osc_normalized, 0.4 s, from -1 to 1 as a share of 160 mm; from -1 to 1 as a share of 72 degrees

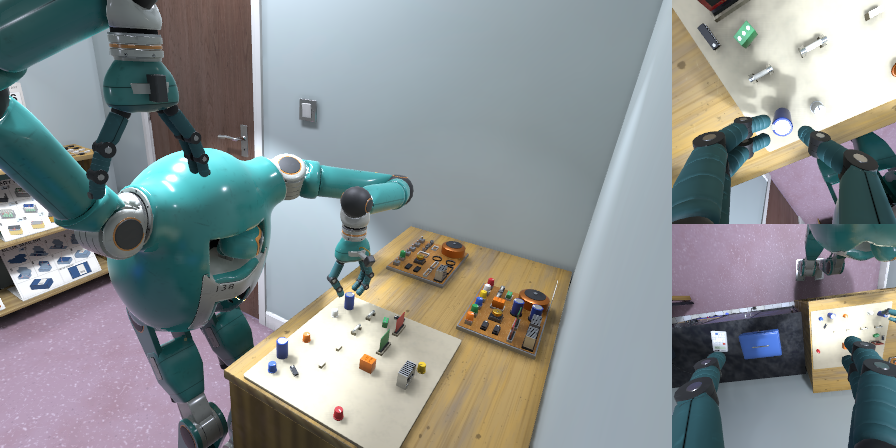R 330 -291 448, 0 0 -100, 0 100 0, 126, tips 0 -75 146, 12 74 147, -12 74 147. L 364 166 63, 0 0 -100, -43 -90 0, 30, tips 0 24 145, 12 -23 146, -12 -23 146. Base. Camera 850 -575 624, -54 74 -40, 79 61 5

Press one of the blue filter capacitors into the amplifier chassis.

[0.000, 0.000, 0.000, 0.000, 0.000, 0.000, -1.00, 0.000, 0.000, 0.000, 0.000, 0.000, 0.000, 0.000, 0.000, 0.000, 0.004, -0.003, -0.088, 0.000, 0.000, 0.000, 0.53, 0.000, 0.000, 0.000, 0.000, 0.000, 0.000, 0.000, 0.000, 0.000, 0.000, 0.000, 0.000]
